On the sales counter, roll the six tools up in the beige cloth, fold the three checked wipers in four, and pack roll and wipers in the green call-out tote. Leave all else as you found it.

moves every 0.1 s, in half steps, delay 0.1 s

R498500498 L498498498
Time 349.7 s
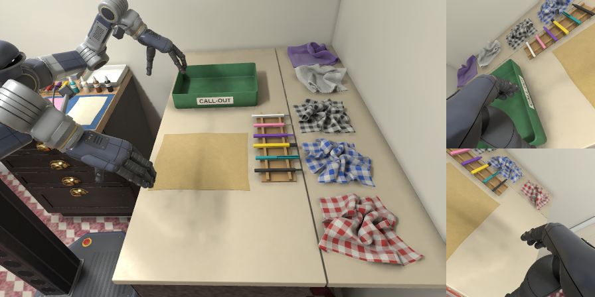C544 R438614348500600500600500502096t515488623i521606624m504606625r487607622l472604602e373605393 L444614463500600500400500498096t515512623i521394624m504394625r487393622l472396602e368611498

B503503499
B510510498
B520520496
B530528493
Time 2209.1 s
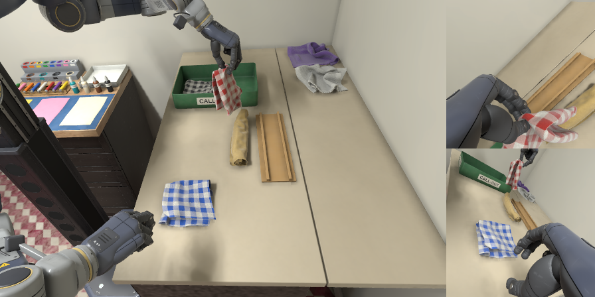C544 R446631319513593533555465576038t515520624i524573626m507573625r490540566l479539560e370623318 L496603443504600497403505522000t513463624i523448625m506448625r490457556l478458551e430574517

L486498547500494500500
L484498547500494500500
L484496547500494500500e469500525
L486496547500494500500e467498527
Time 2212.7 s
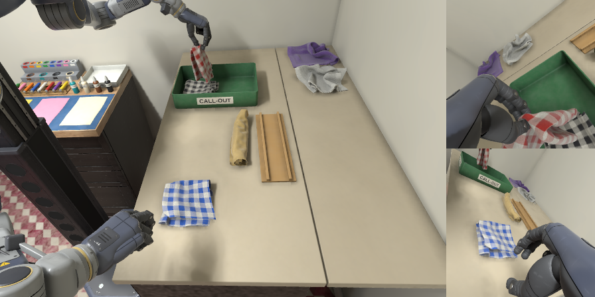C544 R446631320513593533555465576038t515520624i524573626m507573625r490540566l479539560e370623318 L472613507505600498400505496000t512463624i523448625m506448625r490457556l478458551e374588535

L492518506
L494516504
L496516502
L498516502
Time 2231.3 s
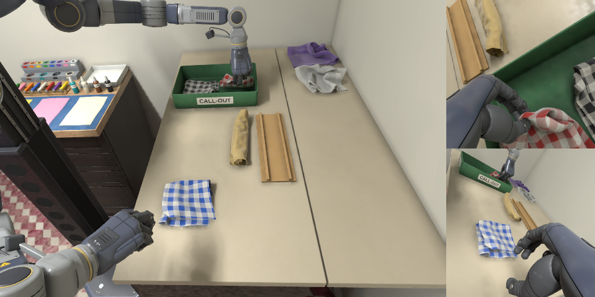C544 R446631320513593533555465576038t515520624i524573626m507573625r490540566l479539560e370623318 L504645494496592538490461592000t514463625i523448625m506448624r490457556l478458551e432582513

L496508494500502500500
L496508494
L496508494
L496508494
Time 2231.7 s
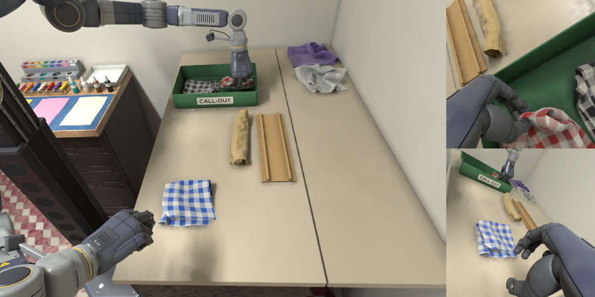C544 R446631320513593533555465576038t515520624i524573626m507573625r490540566l479539560e370623318 L504647493497592539491461592000t514463625i523448625m506448624r490457556l478458551e432583512

L496506494
L496506496
L498508496
L498508498498500500500
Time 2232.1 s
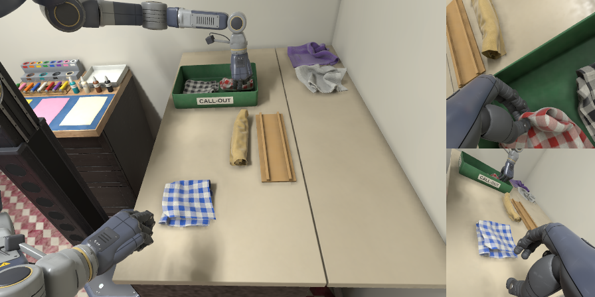C544 R446631320513593533555465576038t515520624i524573626m507573625r490540566l479539560e370623318 L503649492497592539491461592000t514463625i523448625m506448624r490457556l478458551e432584511

L498506498
L498506498
L496506498
L496506498
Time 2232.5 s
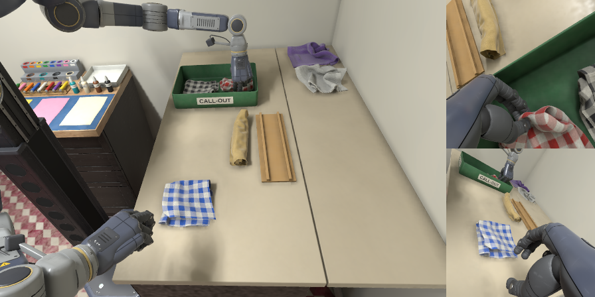C544 R446631320513593533555465576038t515520624i524573626m507573625r490540566l479539560e370623318 L504651491496593538491462592000t514463625i523448625m506448624r490457556l478458551e432585511

L498504498498500500500
L498504498
hold
hold
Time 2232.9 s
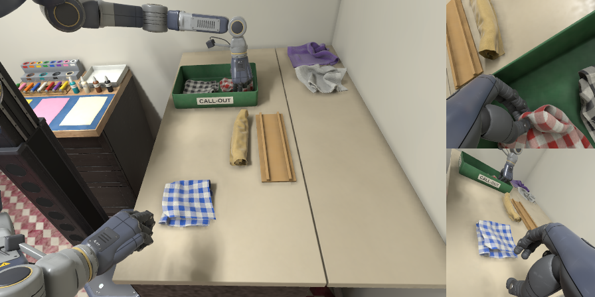C544 R446631320513593533555465576038t515520624i524573626m507573625r490540566l479539560e370623318 L504652491496593537491463592000t514463625i523448625m506448624r490457556l478458551e432586510

L498500500
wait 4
Lt502486495i499504498m500503498r500501502l500501501
Lt502498498i500495500m500494500r500501503l501502505
Lt501507500i501488501m500487501r500502508
Lt501510500i501488500m500487501r500501505l501502507
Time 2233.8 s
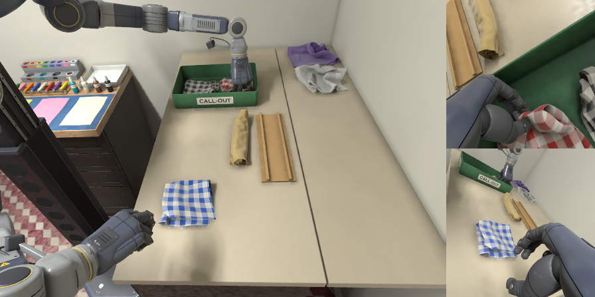C544 R446631320513593533555465576038t515520624i524573626m507573625r490540566l479539560e370623318 L504653490496593537491463592001t514463624i523446625m506447624r490458557l478459552e432586510

Li501491500
Lt500505500m500497500r500500502
Lt500501500i500499500r500500502
Lr500500502l500500501
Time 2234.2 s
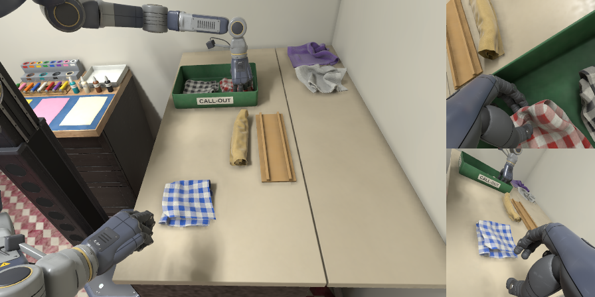C544 R446631320513593533555465576038t515520624i524573626m507573625r490540566l479539560e370623318 L504653490496593537491463592023t515472624i524434625m506434625r490459563l479461559e432586510

Lr500500502
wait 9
L496498500
L496496498498500500500
L496494498496500500500
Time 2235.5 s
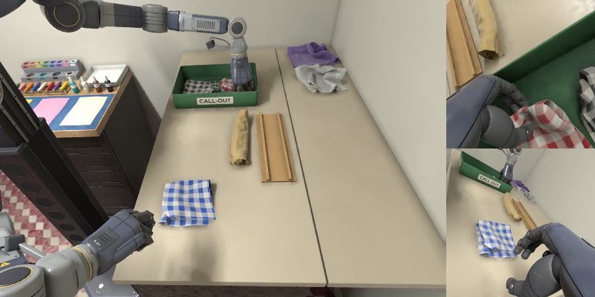C544 R446631320513593533555465576038t515520624i524573626m507573625r490540566l479539560e370623318 L503653490496593537491463592023t515472624i524434625m506434625r490459565l478461560e432586510

L498492498494500498500
L498492498494500498500
L496492498494500500500
L496492496494500500500
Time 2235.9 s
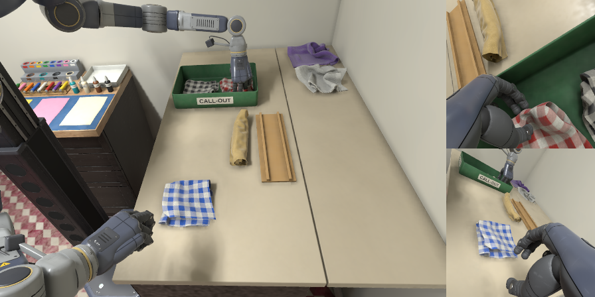C544 R446631320513593533555465576038t515520624i524573626m507573625r490540566l479539560e370623318 L503651489497595532491468594023t515472624i524434625m506434625r490459565l478461560e431587511

L496490496
L496490496496500500500
L498490496494500500500
L498490496
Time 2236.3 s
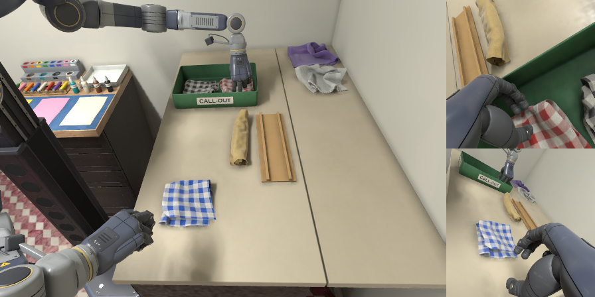C544 R446631320513593533555465576038t515520624i524573626m507573625r490540566l479539560e370623318 L503649488497596529491471595023t515472624i524434625m506434625r490459565l478461560e431587511

L498488496496500498500
L498488496496500498500
L496490496496500500500
L496490496496500500500
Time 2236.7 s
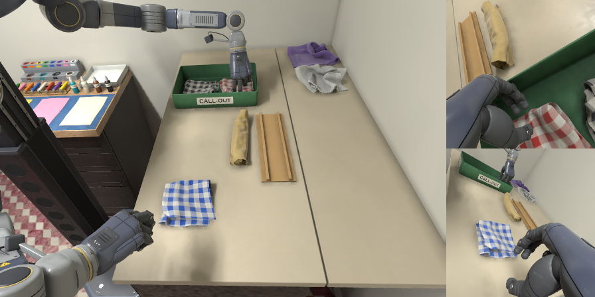C544 R446631320513593533555465576038t515520624i524573626m507573625r490540566l479539560e370623318 L503647487498596526491474596023t515472624i524434625m506434625r490459565l478461560e430587512

L498488498496500500500
L498488498496500500500
L498488498
L496488498498500500500
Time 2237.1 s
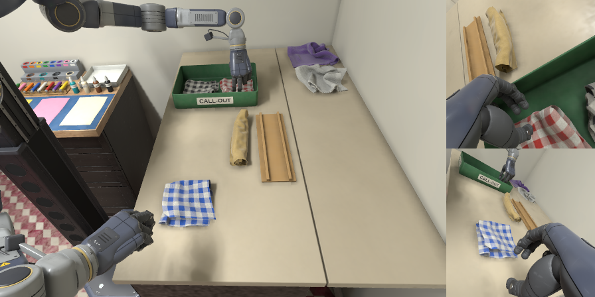C544 R446631320513593533555465576038t515520624i524573626m507573625r490540566l479539560e370623318 L503645486498597524491476597023t515472624i524434625m506434625r490459565l478461560e430586512

L496488498496500500500
L498488498
L498488498498500500500
L498488498
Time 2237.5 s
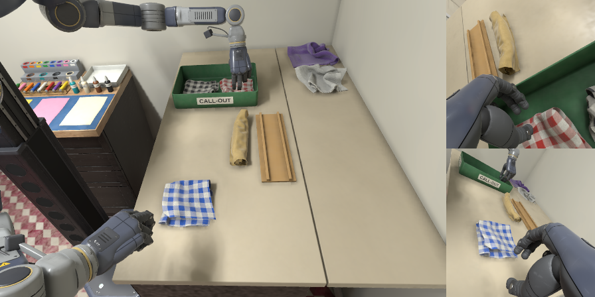C544 R446631320513593533555465576038t515520624i524573626m507573625r490540566l479539560e370623318 L503643486498598522491478597023t515472624i524434625m506434625r490459565l478461560e430586513

L496488498498500500500e504490502
L496486498496500500500
L498488500
L498488498498500498500
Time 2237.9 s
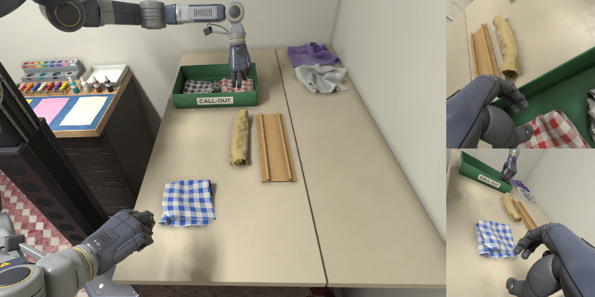C544 R446631320513593533555465576038t515520624i524573626m507573625r490540566l479539560e370623318 L503640485498598520491480598023t515472624i524434625m506434625r490459565l478461560e430584514

L498488498496500498500
L498488498
L496490498
L496492498498500500500
